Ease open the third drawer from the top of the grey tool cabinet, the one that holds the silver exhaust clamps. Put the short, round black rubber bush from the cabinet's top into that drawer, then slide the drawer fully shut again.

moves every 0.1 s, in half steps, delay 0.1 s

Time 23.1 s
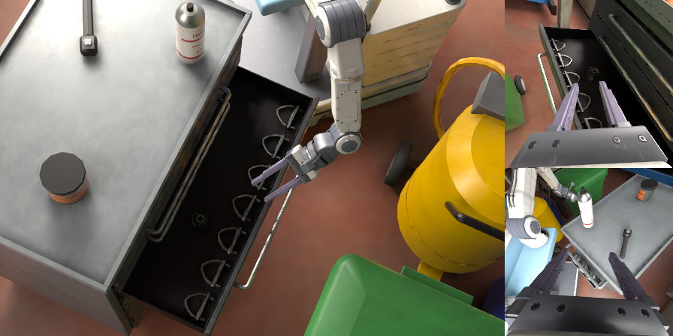C570 R452867548537567436408517465080e498820615 L537961402425555464438458566034e570865464

L611534515540488527495
L598554511539486526500
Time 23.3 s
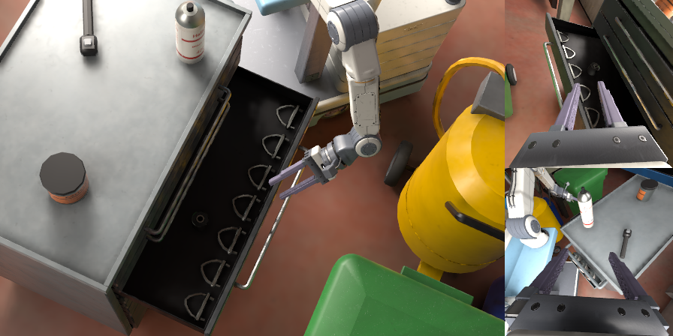C570 R452867548537567436408517465080e498820615 L547963403421553468440445558029e577869464

L579568504539486526500
L551582500538484524500
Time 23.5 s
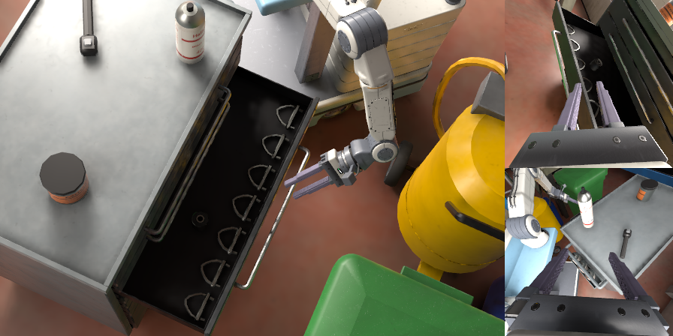C570 R452866548537567436408517465080e498820615 L556967404419550471442435549029e584877464

L526590493537484522500
L494590490533486520500
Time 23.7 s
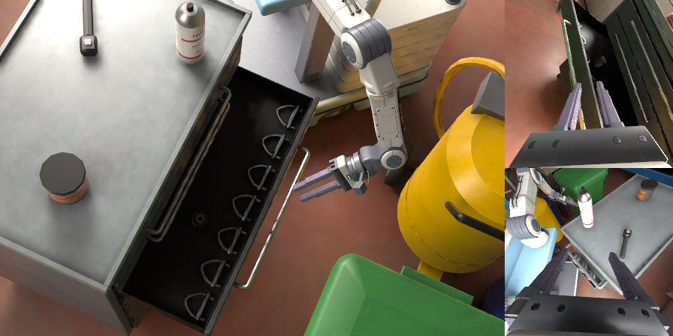C570 R452866548537567436408517465080e498820615 L560974404416548473445426538029e588887464

L469582484527488514500
L452564482517492509500
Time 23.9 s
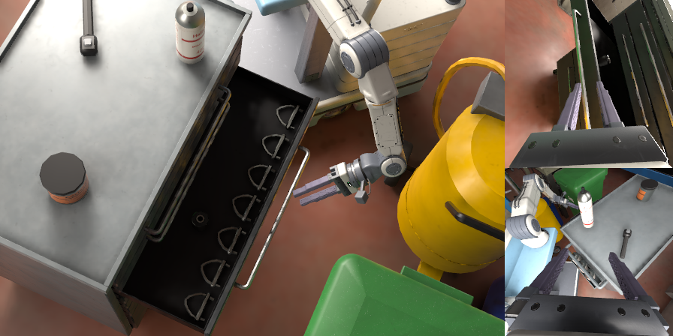C570 R452866548537567436408517465080e498820615 L560982403415545474449419528029e589897463

L450546483
L461528489
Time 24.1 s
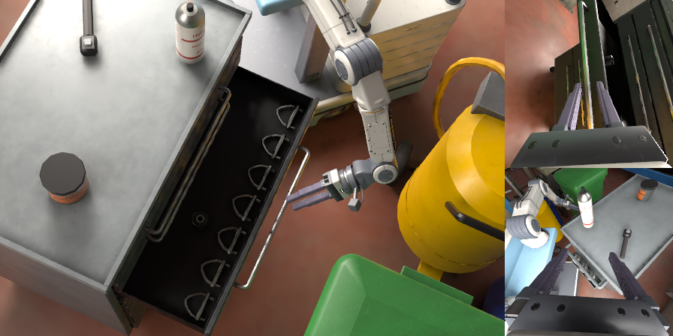C570 R452867548537567436408517465080e498820615 L555987402414545475450417523029e587904462

L472518491500498500500
L481510495
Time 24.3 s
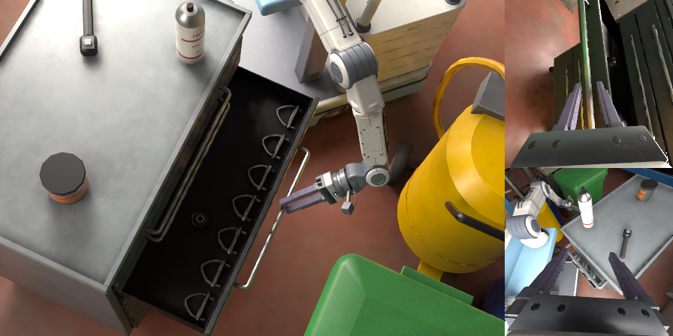C570 R452867548537567436408517465080e498820615 L552990401414544474450416523029e585907461

L486506497
hold
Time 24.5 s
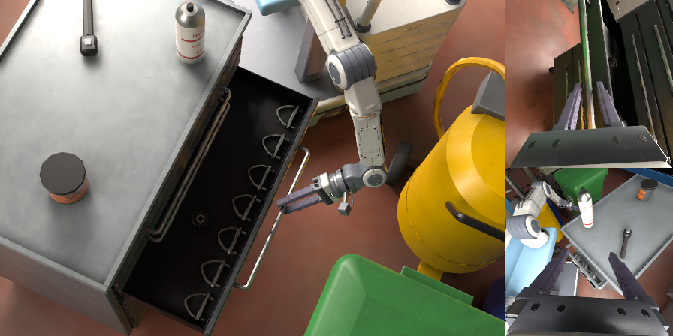C570 R452867548537567436408517465080e498820615 L550991400414544474450416522029e584907460

hold
hold
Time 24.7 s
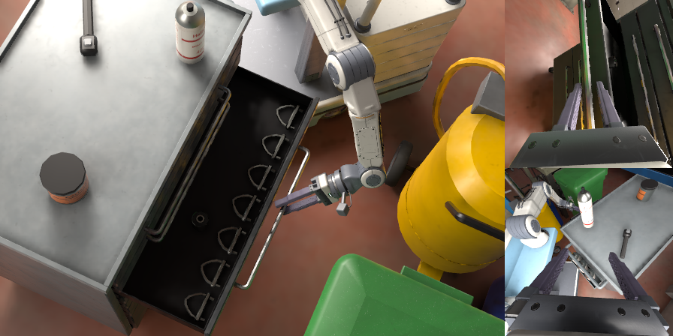C570 R452867548537567436408517465080e498820615 L550991400414544474450416522029e583907460

L500500500500500500471
hold
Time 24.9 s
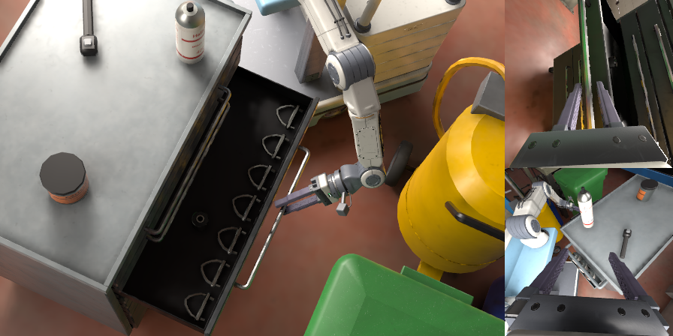C570 R452867548537567436408517465080e498820615 L550991400414544474450416522029e583907460

hold
L502502499500500500500
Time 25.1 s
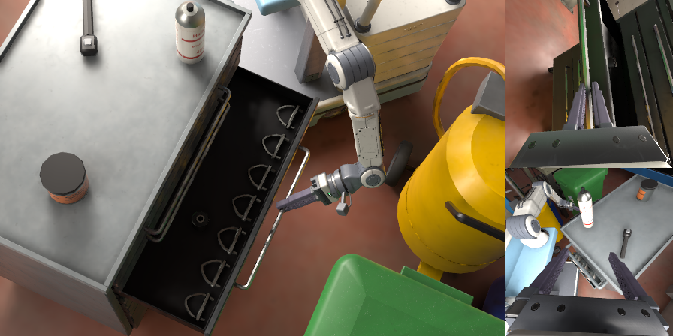C570 R452866548537567436408517465080e498820615 L550991400414544474450416522012e583907460

hold
hold
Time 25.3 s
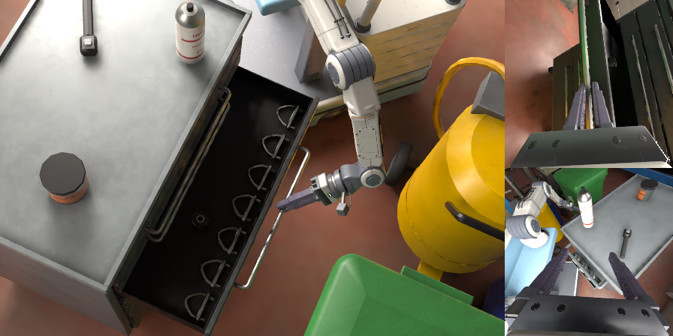C570 R452867548537567436408517465080e498820615 L550991400414544474450416522012e583907460

R500498500 L497502502
L490502506
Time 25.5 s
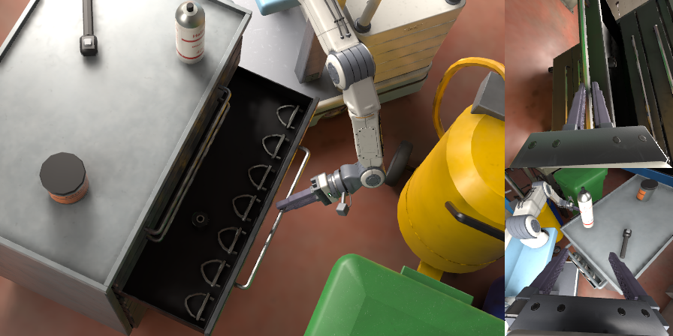C570 R452867548537567436408517465080e498820615 L550991400414544474450416522012e583907460

L477502512
L458502520
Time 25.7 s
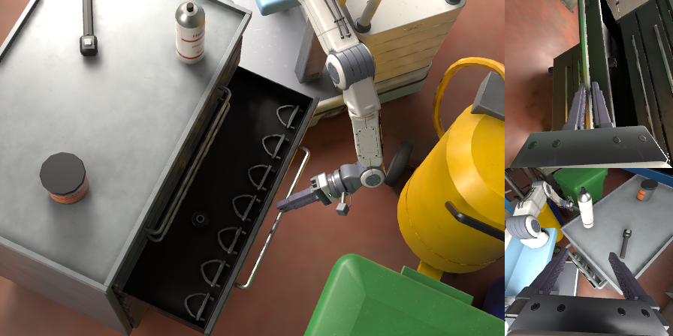C570 R452866548537567436408517465080e498820615 L549991400414544474450416522012e583907460

L439502527
R500500500 L426502533
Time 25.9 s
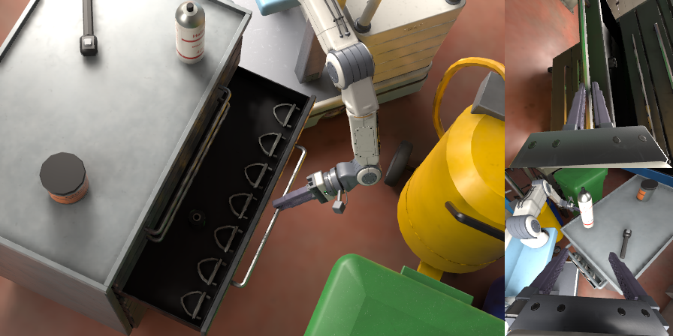C570 R452866548537567436408517465080e498820615 L546991402414544473450416522012e582905460

L416502539
L410502540
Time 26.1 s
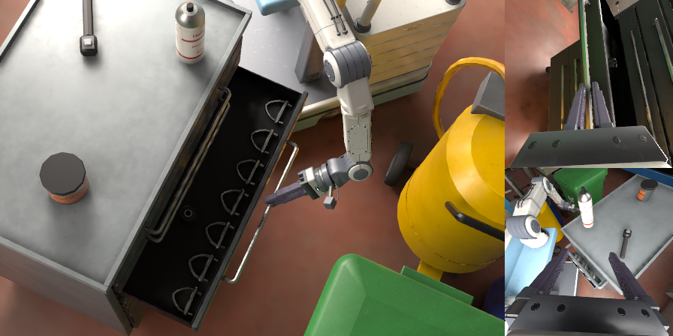C570 R452866548537567436408517465080e498820615 L540991404415544473450416522012e580901458

L408502541
L406502542
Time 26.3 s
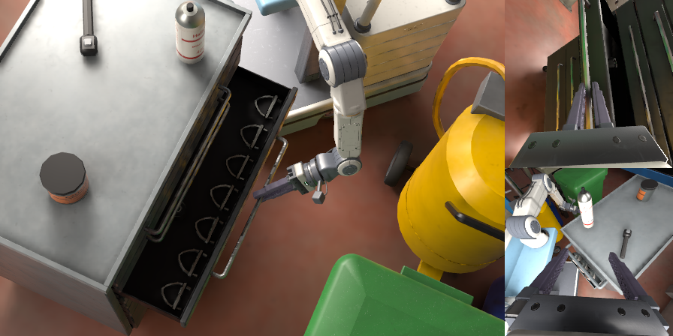C570 R452866548537567436408517465080e498820615 L533991407415544473450416522012e577898457

L408502541
L408502541
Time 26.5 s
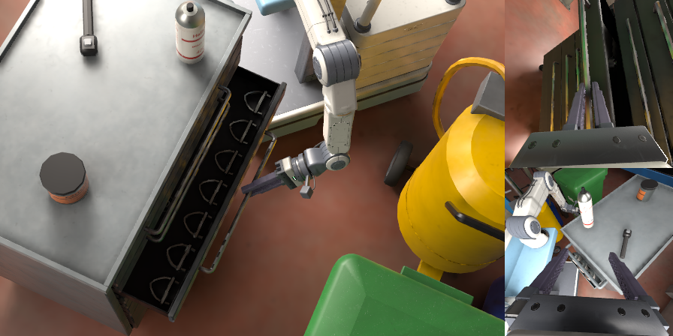C570 R452866548537567436408517465080e498820615 L526991411415544473450416522012e573895456

L408502541
L408502541
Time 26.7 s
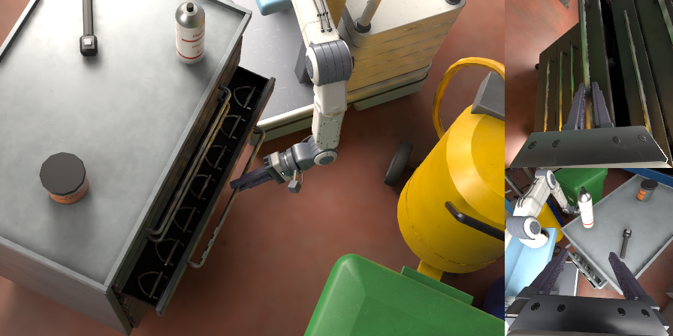C570 R452866548537567436408517465080e498820615 L519991414415544473450416522012e568893455

L410502540
L415502537
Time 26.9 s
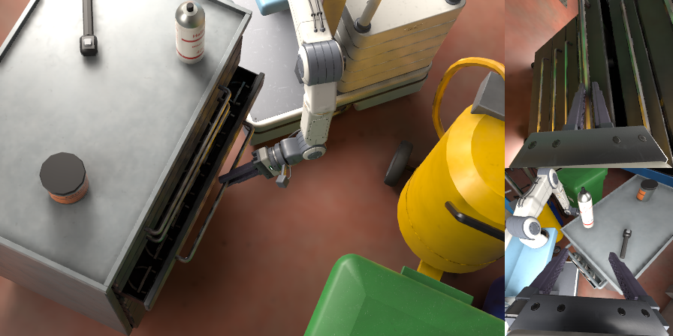C570 R452866548537567436408517465080e498820615 L511991417415544473450416522012e564892454

L428502532
L441502526
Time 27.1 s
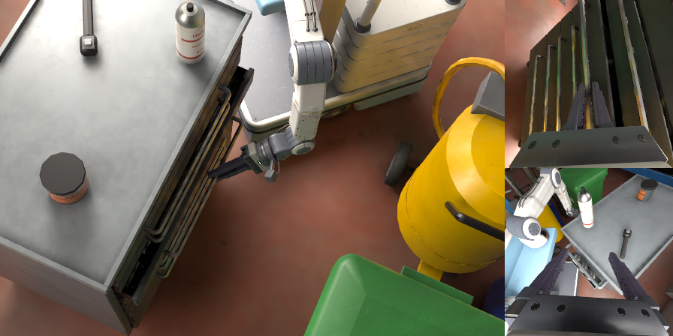C570 R452866548537567436408517465080e498820615 L504991420415544473450416522012e558891453

L457502519
L469502514
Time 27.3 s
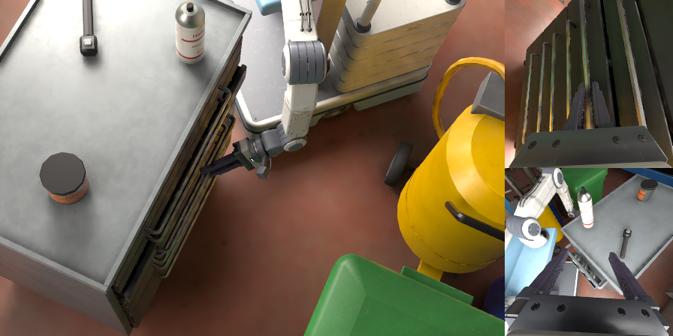C570 R452866548537567436408517465080e498820615 L500991422415544473450416522012e554890453

L479502508
R500500500 L489502504
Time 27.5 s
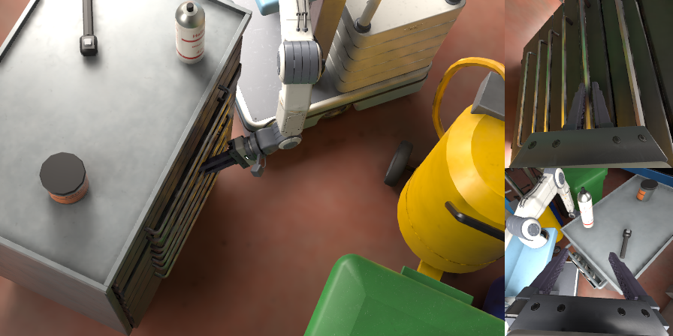C570 R452866548537567436408517465080e498820615 L497991424414544474450416522012e552890453

L497502499
R500500500 L496502500
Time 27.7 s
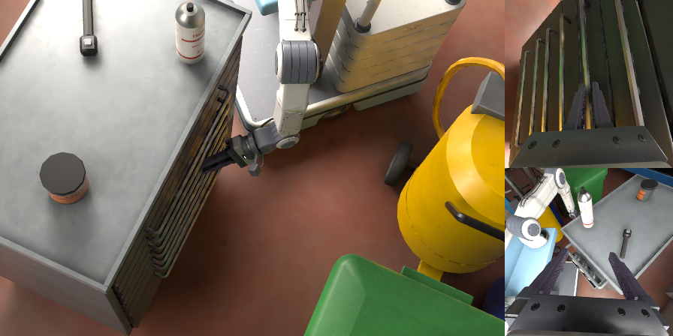C570 R452866548537567436408517465080e498820615 L496991424414544474450416522012e550890452

hold
L497502499500502500516
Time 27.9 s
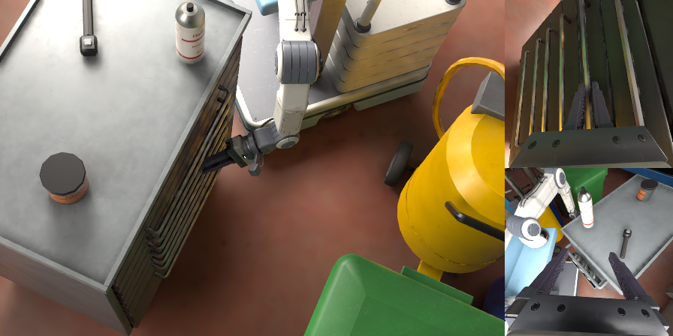C570 R452866548537567436408517465080e498820615 L496991424414544474450416522012e550890452

hold
R500500500
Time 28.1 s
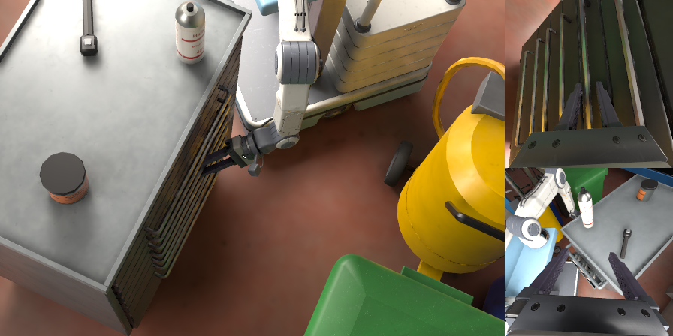C570 R452866548537567436408517465080e498820615 L496991424414544474450416522028e550890452

hold
L501500502
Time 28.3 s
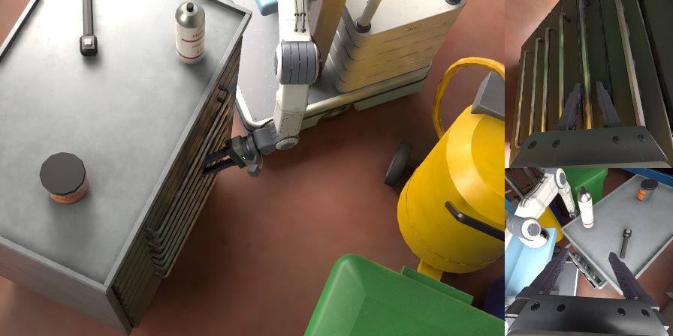C570 R452866548537567436408517465080e498820615 L496991424414544475450416522028e550890452

L504498502
L508496502
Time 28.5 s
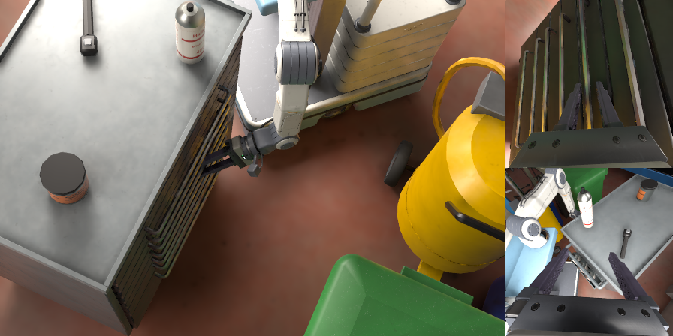C570 R452866548537567436408517465080e498820615 L496991424414544475450416522028e550890452

L518490503
L530484508
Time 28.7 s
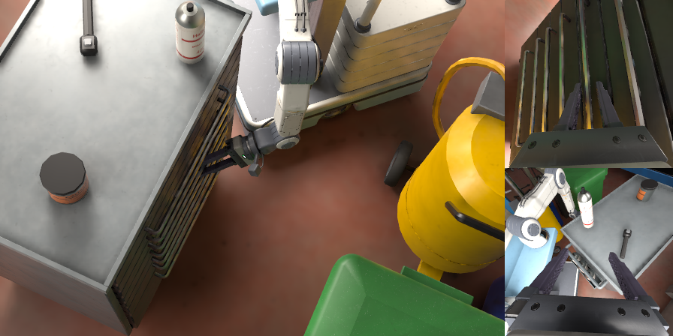C570 R452866548537567436408517465080e498820615 L496991424414544475450416522028e551890452

L549472512
L564462518
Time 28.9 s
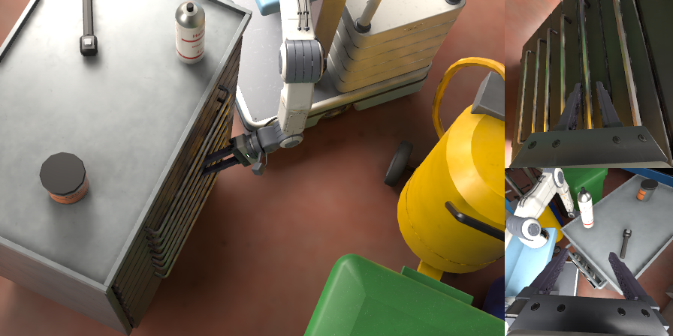C570 R452866548537567436408517465080e498820615 L499989425414544474450416522028e552889453

L574454519
L572452520
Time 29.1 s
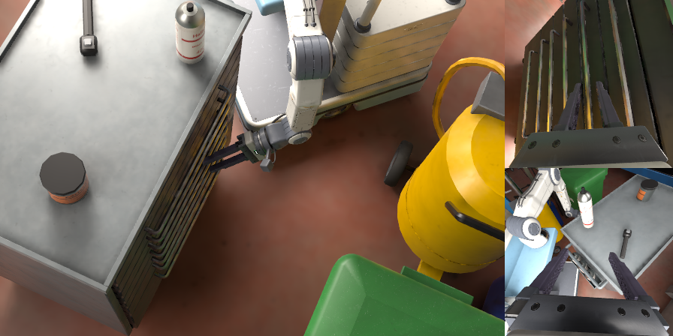C570 R452866548537567436408517465080e498820615 L505986426414544474450416522028e557886454

L557460517500500500500
L540472513
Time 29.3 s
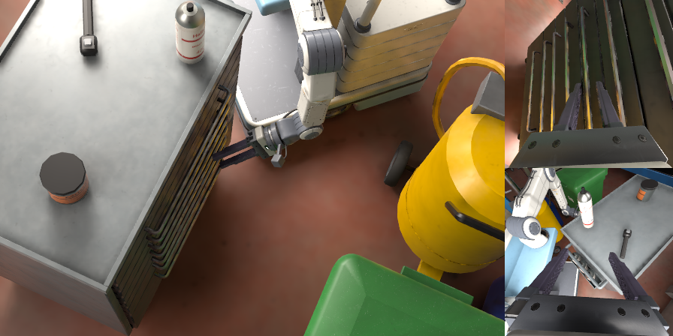C570 R452866548537567436408517465080e498820615 L511982428414544474450416522028e562882455

L520486507
hold
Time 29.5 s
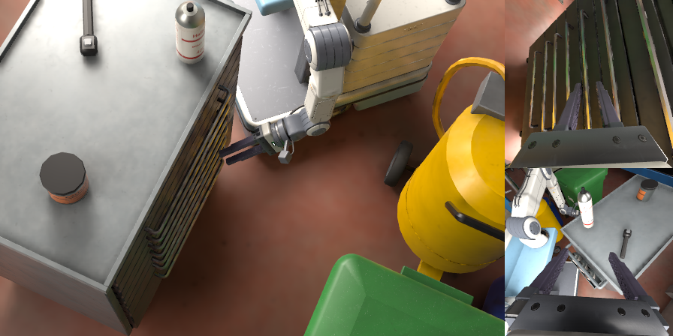C570 R452866548537567436408517465080e498820615 L514979429414544474450416522028e566879457

hold
hold
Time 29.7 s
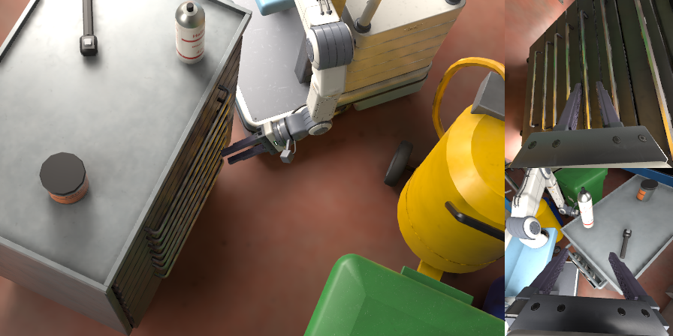C570 R452866548537567436408517465080e498820615 L515979429414544474450416522028e567878457

hold
hold
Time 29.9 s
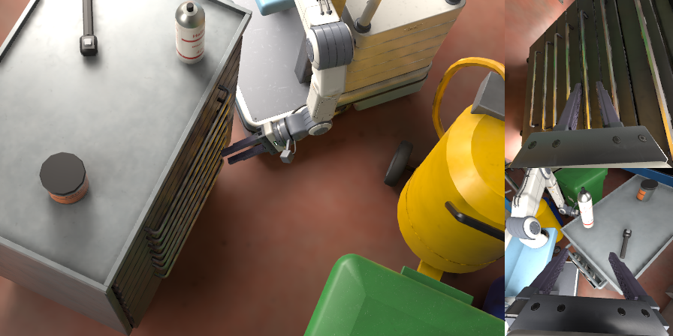C570 R452866548537567436408517465080e498820615 L515979429414544474450416522028e567878457

hold
hold
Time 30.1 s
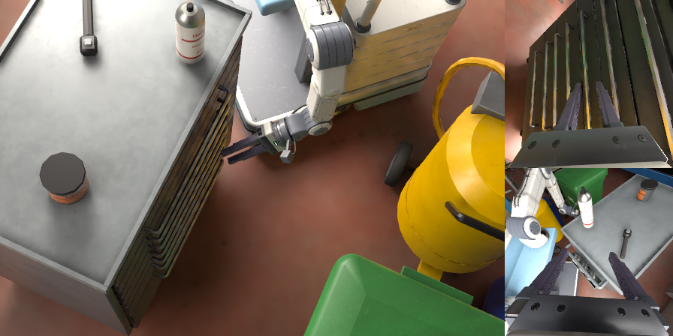C570 R452866548537567436408517465080e498820615 L515979429414544474450416522028e567878457

hold
hold
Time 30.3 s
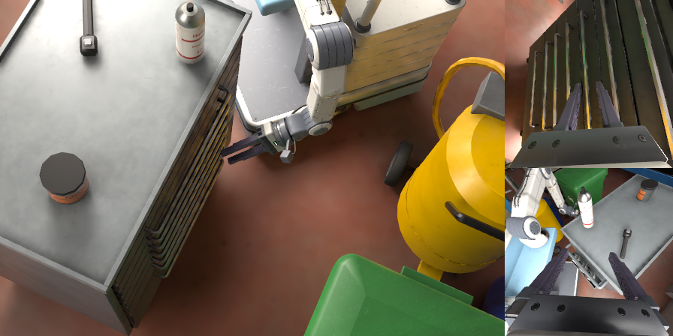C570 R452866548537567436408517465080e498820615 L515979429414544474450416522028e567878457

hold
hold
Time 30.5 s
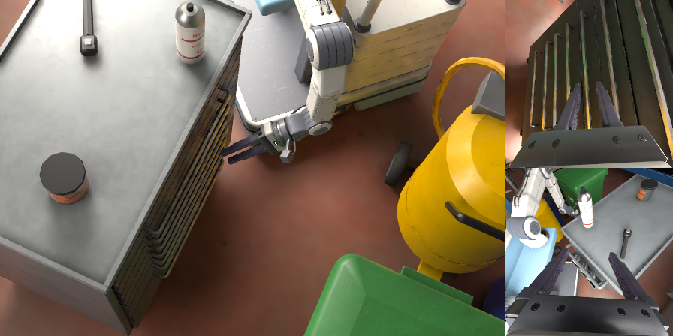C570 R452866548537567436408517465080e498820615 L515979429414544474450416522028e567878457

hold
hold
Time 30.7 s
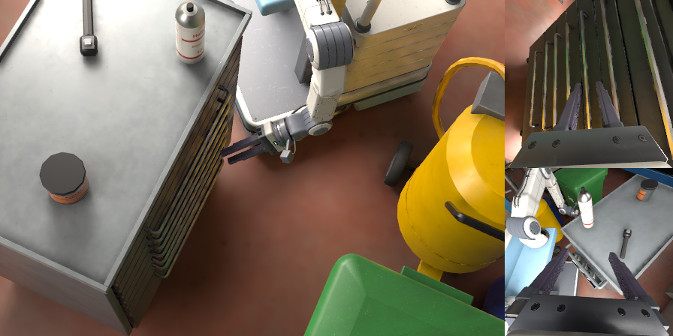C570 R452866548537567436408517465080e498820615 L515979429414544474450416522028e567878457

hold
hold
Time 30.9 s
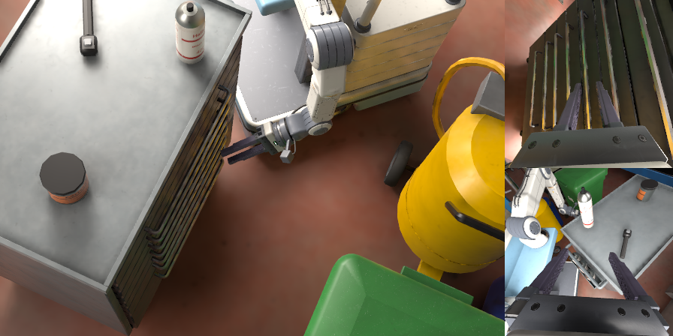C570 R452866548537567436408517465080e498820615 L515979429414544474450416522028e567878457

done
